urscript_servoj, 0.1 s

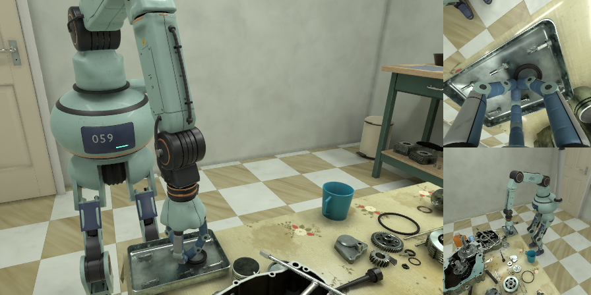R joints -14 60 96 -5 17 -12, 459 122 18, 0 0 -100, 87 50 0, 2, tips 0 -9 143, 8 3 144, -8 2 144. Torso joints 291. Camera 988 -1 474, -87 34 -36, 36 93 0
servoj([-0.2365, 1.0537, 1.6791, -0.0821, 0.2961, -0.2055])
rq_move(252)
set_thumb([0.000, -0.009, 0.143])
set_index([0.008, 0.003, 0.144])
set_middle([-0.008, 0.002, 0.144])
set_torso([0.291])

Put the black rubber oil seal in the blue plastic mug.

servoj([-0.2370, 1.0287, 1.6959, -0.0801, 0.3041, -0.2071])
rq_move(255)
set_thumb([0.000, -0.006, 0.142])
set_index([-0.001, 0.000, 0.139])
set_middle([0.001, -0.001, 0.139])
